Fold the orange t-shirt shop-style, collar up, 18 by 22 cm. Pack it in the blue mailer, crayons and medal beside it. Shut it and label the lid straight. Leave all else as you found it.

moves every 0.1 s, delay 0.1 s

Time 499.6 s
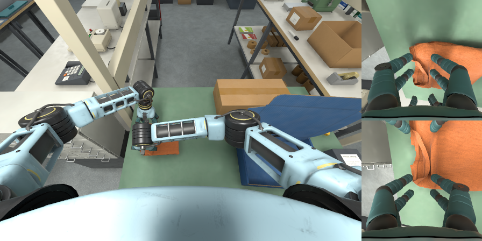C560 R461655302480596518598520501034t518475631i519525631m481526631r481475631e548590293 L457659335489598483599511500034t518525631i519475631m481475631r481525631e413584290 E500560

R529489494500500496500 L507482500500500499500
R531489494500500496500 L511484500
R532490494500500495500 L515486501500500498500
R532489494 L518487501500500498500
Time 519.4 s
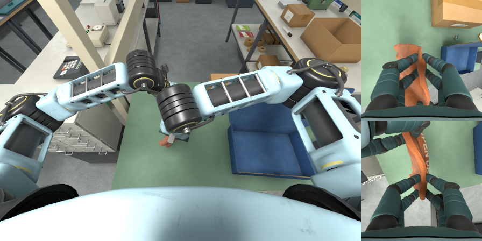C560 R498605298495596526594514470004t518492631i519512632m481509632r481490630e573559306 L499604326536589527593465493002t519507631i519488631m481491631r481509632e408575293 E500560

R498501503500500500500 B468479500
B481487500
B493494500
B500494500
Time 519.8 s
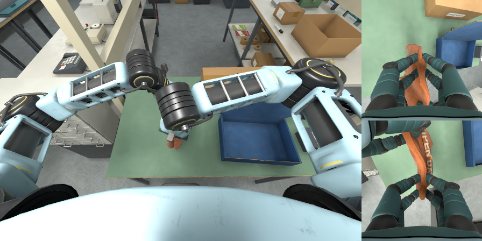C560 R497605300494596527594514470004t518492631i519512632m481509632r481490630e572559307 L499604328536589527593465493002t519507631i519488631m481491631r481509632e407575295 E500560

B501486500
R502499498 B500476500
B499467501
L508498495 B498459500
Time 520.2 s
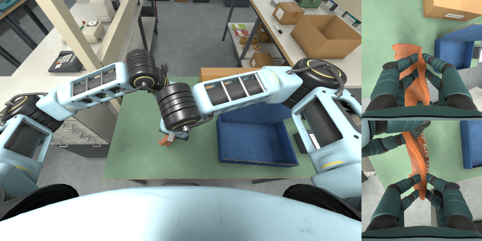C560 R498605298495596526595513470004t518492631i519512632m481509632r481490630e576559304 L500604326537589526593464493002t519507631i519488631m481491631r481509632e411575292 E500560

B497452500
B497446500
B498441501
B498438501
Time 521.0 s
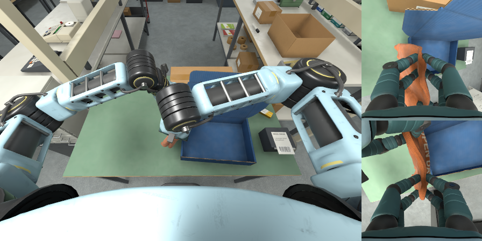C560 R497605299495596526595513470004t518492631i519512632m481509632r481490630e570559305 L499604327536589526593464493002t519507631i519488631m481491631r481509632e405575292 E500560

B497437501
B497441501
B498446500
B498452500
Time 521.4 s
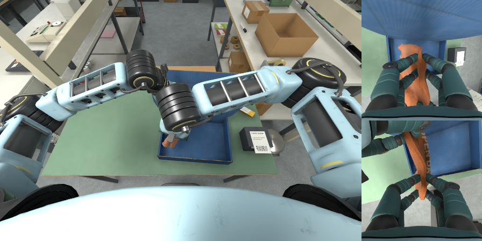C560 R497605299494596526595514470004t518492631i519512632m481509632r481490630e572559305 L499604327536590526593465493002t519507631i519488631m481491631r481509632e408575292 E500560

B498459500
B499467500
B499475500
B499483500
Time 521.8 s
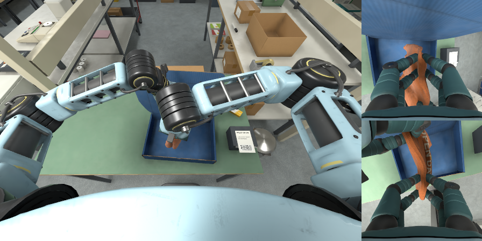C560 R497605299494596526594514470004t518492631i519512632m481509632r481490630e571559305 L499604327536590526593465493002t519507631i519488631m481491631r481509632e406575292 E500560

hold
hold
hold
hold
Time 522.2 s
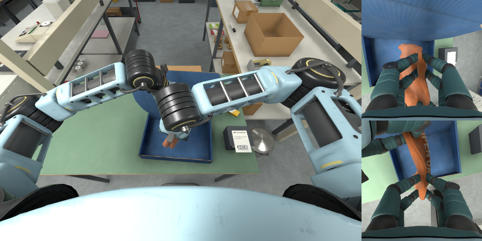C560 R497605299494596526595514470004t518492631i519512632m481509632r481490630e573559305 L499604327536589526593464493002t519507631i519488631m481491631r481509632e408575292 E500560

hold
hold
hold
hold
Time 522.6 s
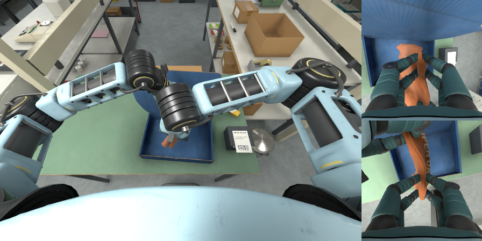C560 R497605299495596526595513470004t518492631i519512632m481509632r481490630e573559305 L499604327536589526593464493002t519507631i519488631m481491631r481509632e408575292 E500560

hold
hold
hold
hold
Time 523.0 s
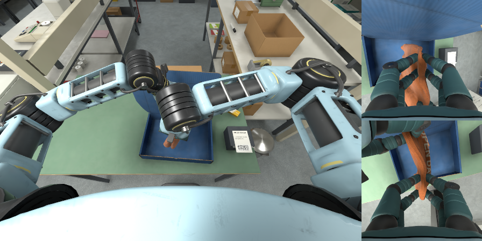C560 R497605299495596526595513470004t518492631i519512632m481509632r481490630e573559305 L499604327536589526593464493002t519507631i519488631m481491631r481509632e409575292 E500560

hold
hold
hold
hold
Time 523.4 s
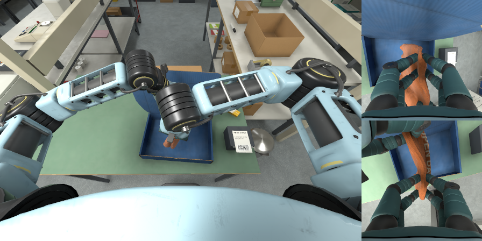C560 R497605299495596526595513470004t518492631i519512632m481509632r481490630e573559305 L499604327536589526593464493002t519507631i519488631m481491631r481509632e409575292 E500560

hold
hold
hold
hold
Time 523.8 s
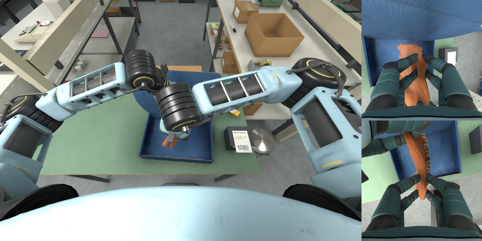C560 R497605299495596526595513470004t518492631i519512632m481509632r481490630e573559305 L499604327536589526593464493002t519507631i519488631m481491631r481509632e409575292 E500560

hold
hold
hold
hold
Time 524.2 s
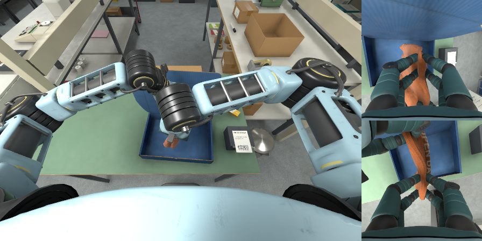C560 R497605299495596526595513470004t518492631i519512632m481509632r481490630e573559305 L499604327536589526593464493002t519507631i519488631m481491631r481509632e409575292 E500560

hold
hold
hold
hold
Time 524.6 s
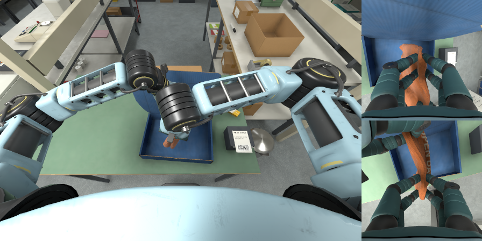C560 R497605299495596526595513470004t518492631i519512632m481509632r481490630e573559305 L499604327536589526593464493002t519507631i519488631m481491631r481509632e409575292 E500560

hold
hold
hold
hold
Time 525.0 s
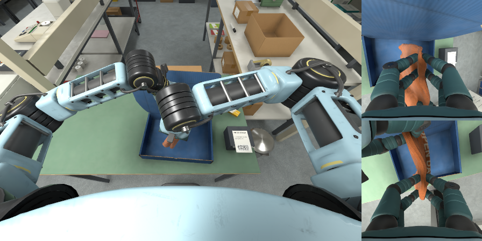C560 R497605299495596526595513470004t518492631i519512632m481509632r481490630e573559305 L499604327536589526593464493002t519507631i519488631m481491631r481509632e409575292 E500560

B498499500
B491492499
L501499498 B480481498
B471471498
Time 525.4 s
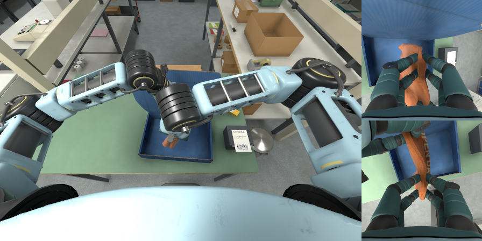C560 R498605298495596526595513470004t518492631i519512632m481509632r481490630e574559304 L500605326537589526593464493002t519507631i519488631m481491631r481509632e409575291 E500560

B467468498
B470472498
B480482498
hold
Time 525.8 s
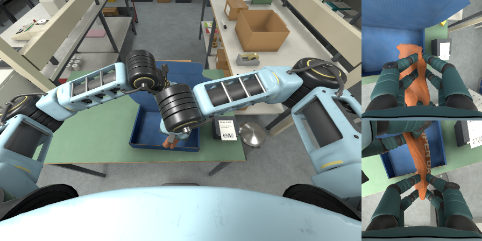C560 R496605300494596527594514471004t518492631i519512632m481509632r481490630e570559308 L498604328535590527593465493002t519507631i519488631m481491631r481509632e406575295 E500560

hold
hold
hold
hold
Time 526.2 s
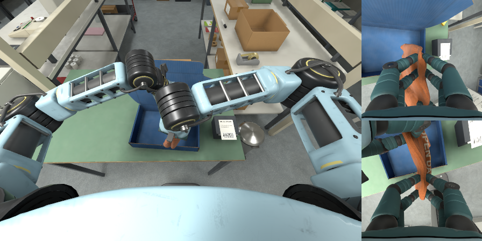C560 R498605299495597526595513470004t518492631i519512632m481509632r481490630e575559303 L500605326537589526593464493002t519507631i519488631m481491631r481509632e410575291 E500560

hold
hold
hold
hold
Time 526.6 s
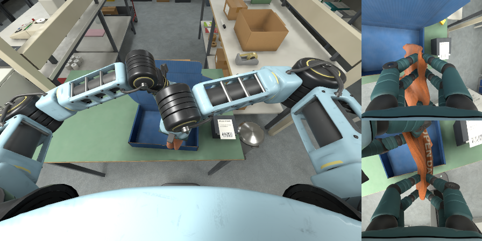C560 R497605299494596526595514470004t518492631i519512632m481509632r481490630e573559306 L499604327536589526593464493002t519507631i519488631m481491631r481509632e408575293 E500560

hold
hold
hold
hold
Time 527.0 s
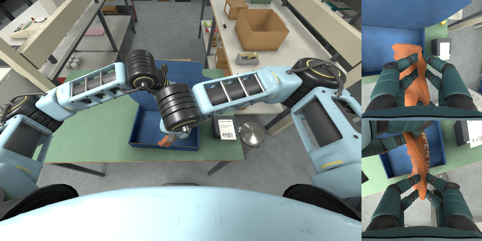C560 R497605299495596526595513470004t518492631i519512632m481509632r481490630e573559305 L499604327536589526593464493002t519507631i519488631m481491631r481509632e409575292 E500560

hold
R500500500
hold
hold
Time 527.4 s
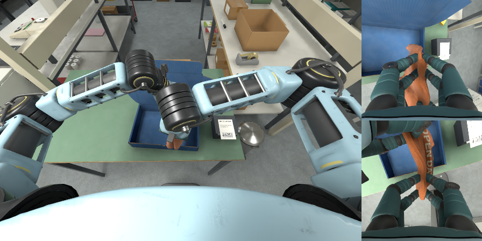C560 R497605299495596526595513470004t518492631i519512632m481509632r481490630e573559305 L499604327536589526593464493002t519507631i519488631m481491631r481509632e409575292 E500560

hold
hold
hold
hold
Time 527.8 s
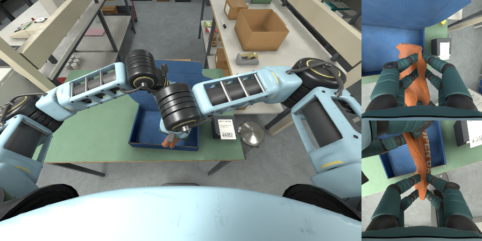C560 R497605299495596526595513470004t518492631i519512632m481509632r481490630e573559305 L499604327536589526593464493002t519507631i519488631m481491631r481509632e409575292 E500560

hold
hold
hold
hold
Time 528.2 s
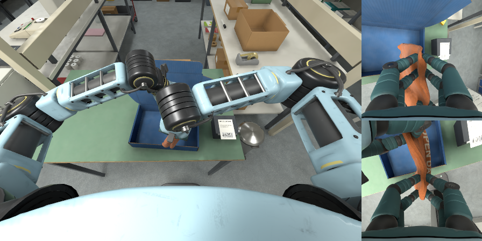C560 R497605299495596526595513470004t518492631i519512632m481509632r481490630e573559305 L499604327536589526593464493002t519507631i519488631m481491631r481509632e409575292 E500560

hold
hold
hold
hold
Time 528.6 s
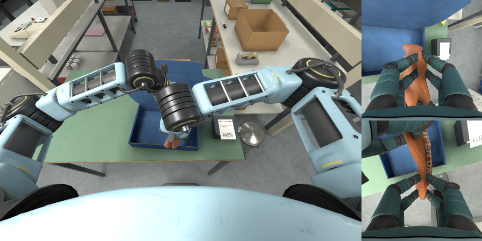C560 R497605299495596526595513470004t518492631i519512632m481509632r481490630e573559305 L499604327536589526593464493002t519507631i519488631m481491631r481509632e409575292 E500560

hold
hold
hold
hold
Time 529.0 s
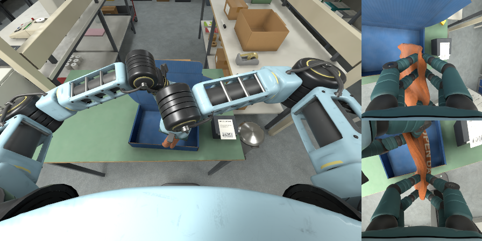C560 R497605299495596526595513470004t518492631i519512632m481509632r481490630e573559305 L499604327536589526593464493002t519507631i519488631m481491631r481509632e409575292 E500560

hold
hold
hold
hold
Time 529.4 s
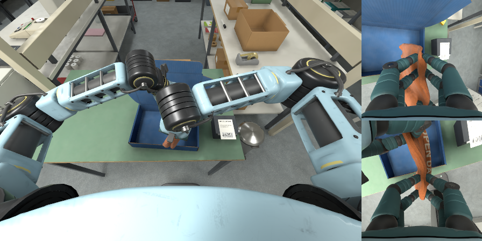C560 R497605299495596526595513470004t518492631i519512632m481509632r481490630e573559305 L499604327536589526593464493002t519507631i519488631m481491631r481509632e409575292 E500560

hold
hold
hold
hold
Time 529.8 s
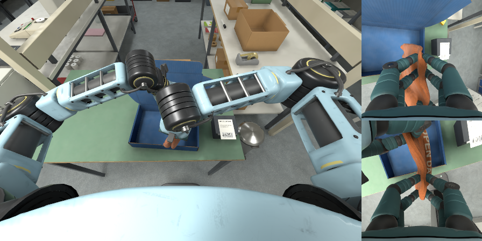C560 R497605299495596526595513470004t518492631i519512632m481509632r481490630e573559305 L499604327536589526593464493002t519507631i519488631m481491631r481509632e409575292 E500560

hold
hold
hold
R506499501 L506499501
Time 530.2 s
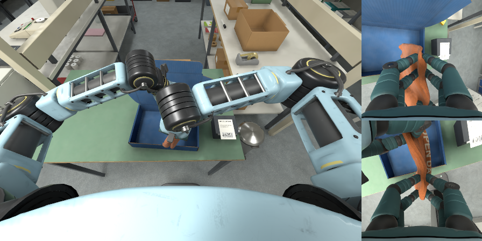C560 R497605299495596526595513470004t518492631i519512632m481509632r481490630e573559305 L499604327536589526593464493002t519507631i519488631m481491631r481509632e409575292 E500560

R512499503 L512499504
R518499506 L518499506
R521499507 L522499507
R523499508 L523499508
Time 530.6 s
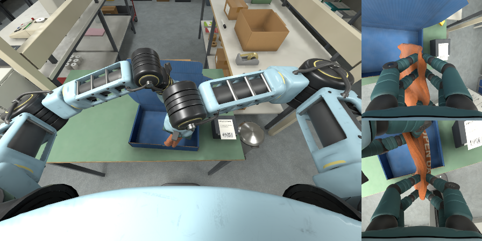C560 R501605300495596526595514470004t518492631i519512632m481509632r481490630e577559304 L503604328536589526593464493002t519507631i519488631m481491631r481509632e412575294 E500560

R524499508 L524499508
R525499509 L524499509
R526499510 L525499509
R527498510 L526499510
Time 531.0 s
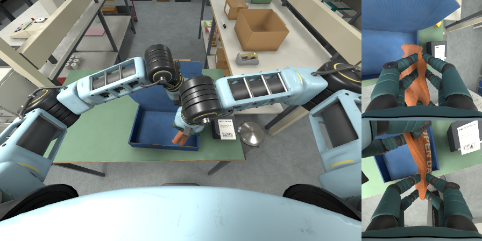C560 R509605304494596526595514470004t518492631i519512632m481509632r481490630e587559301 L511604332536590526593465493002t519507631i519488631m481491631r481509632e420575298 E500560

R527498510500500499500 L527499510
R527498510 L528499511
R528499510 L528499510
R528499509 L528500509
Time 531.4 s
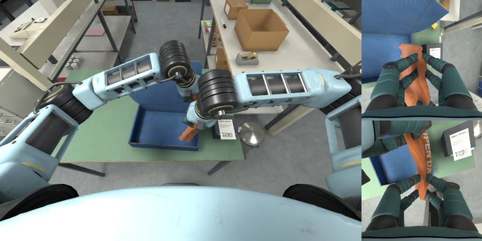C560 R518604308495596526595513471004t518492631i519512632m481509632r481490630e596558296 L520604335536590526593465493002t519507631i519488631m481491631r481509632e429574301 E500560

R528500508 L528500508
R528501506 L528501506
R528501504 L527501504
R527502503 L526502503
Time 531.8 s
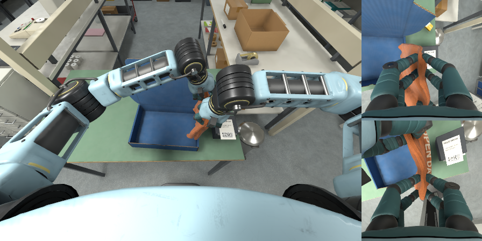C560 R526605310495596526595513471004t518492631i519512632m481509632r481490630e603558291 L528604338536590526593465493002t519507631i519488631m481491631r481509632e436573302 E500560

R526501503 L525502503
R525502502 L524502502
R523501502 L523501502
R522501502 L521501502
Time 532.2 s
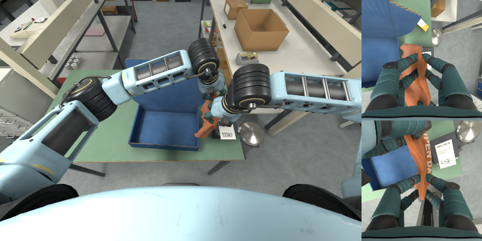C560 R534605311495596526595513471004t518492631i519512632m481509632r481490630e611558284 L536605339536590526593465493002t519507631i519488631m481491631r481509632e444572303 E500560

R519501502 L519501502
R513501501 L513501501
hold
hold
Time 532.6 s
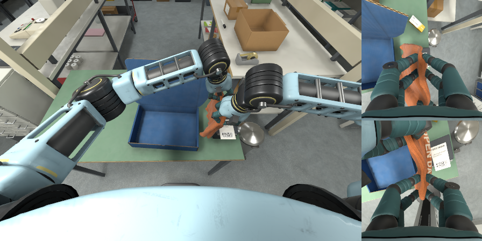C560 R540606312495596526595513471004t518492631i519512632m481509632r481490630e616557277 L542606340536590526593465493002t519507631i519488631m481491631r481509632e450571303 E500560

L499499499
hold
hold
hold
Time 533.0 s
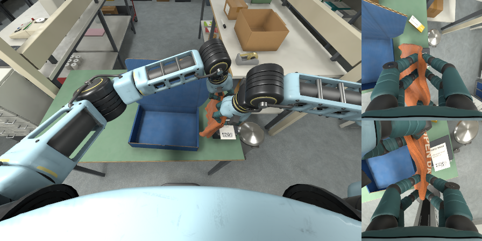C560 R541606313495596526595513471004t518492631i519512632m481509632r481490630e616557277 L542606340536589526593464493002t519507631i519488631m481491631r481509632e451571303 E500560

hold
hold
R498499498
hold
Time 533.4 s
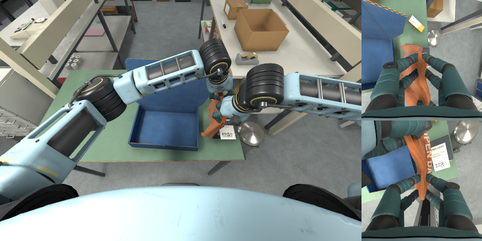C560 R541606313495596526595513471004t518492631i519512632m481509632r481490630e616557277 L542606340536589526593464493002t519507631i519488631m481491631r481509632e451571303 E500560

hold
hold
hold
hold
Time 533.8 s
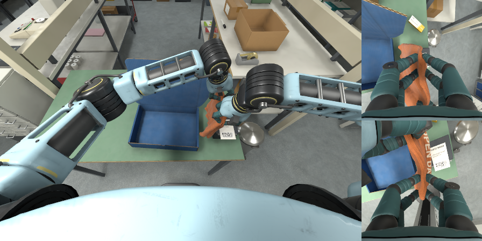C560 R540606312495596526595513471004t518492631i519512632m481509632r481490630e616557277 L542606340536589526593464493002t519507631i519488631m481491631r481509632e451571303 E500560

hold
hold
hold
hold
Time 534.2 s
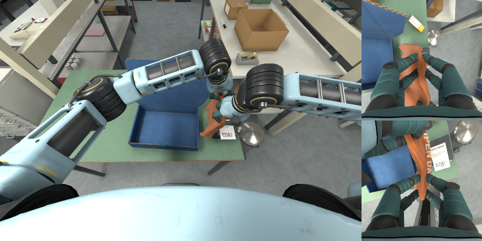C560 R540606312495596526595513471004t518492631i519512632m481509632r481490630e616557277 L542606340536589526593464493002t519507631i519488631m481491631r481509632e451571303 E500560

hold
hold
hold
hold
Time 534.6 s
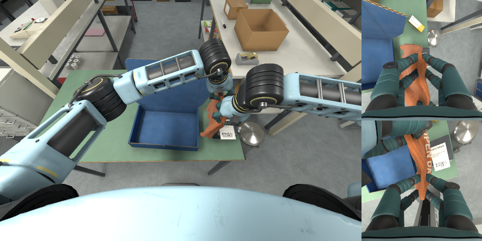C560 R540606312495596526595513471004t518492631i519512632m481509632r481490630e616557277 L542606340536589526593464493002t519507631i519488631m481491631r481509632e451571303 E500560

R500503498 L499504499
R501508498 L500508499
R501512498 L501513499
R502513498 L502514499
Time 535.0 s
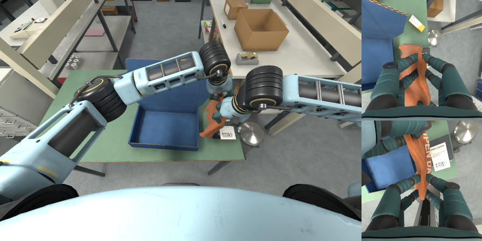C560 R541608312495596526595513471004t518492631i519512632m481509632r481490630e617558277 L543608340536589526593464493002t519507631i519488631m481491631r481509632e451572303 E500560

R502514498 L502515499
R502515498 L502515498
R502516498 L501516498499500499500
R501517498 L500517499
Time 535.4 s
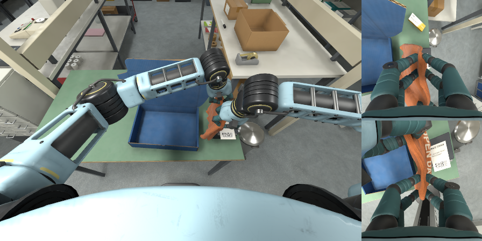C560 R542612312495596526595513471004t518492631i519512632m481509632r481490630e617559276 L544612340536589526593464493002t519507631i519488631m481491631r481509632e451573302 E500560

R499517499 L499518499
R498518499 L498518499
R497518499 L497519499
R496518499 L496518499
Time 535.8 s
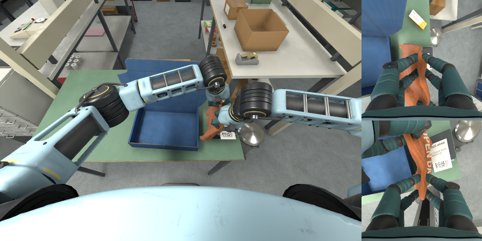C560 R542619312495596526595513471004t518492631i519512632m481509632r481490630e617562275 L543619340537590525593464493002t519507631i519488631m481491631r481509632e451576301 E500560

R492515499 L492515500
R487511499500501500500 L487512500
R482508499e489506515 L482509500
R480507499e486505517 L479507500
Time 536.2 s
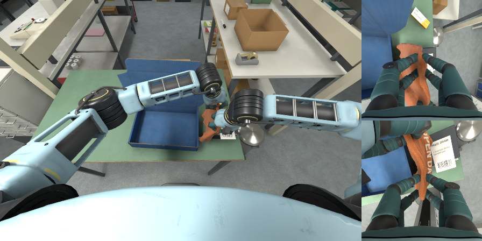C560 R539623312495596526595513470004t518492631i519512632m481509632r481490630e615564277 L541623340537590525593464494002t519507631i519488631m481491631r481509632e449578301 E500560

R479506500 L478506500
R478506500 L478506500
R478506500 L478507501
R477506500500500501500 L477507501
